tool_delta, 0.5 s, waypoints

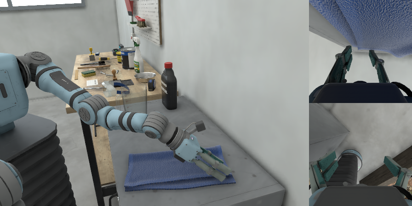R -210 425 201, 0 100 0, -49 0 -87, 120. L 171 452 535, 80 59 -10, 4 11 99, 48. Camera 1391, -2 41 91, 100 5 0

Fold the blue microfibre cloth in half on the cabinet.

R500500500 L511501510501499500500
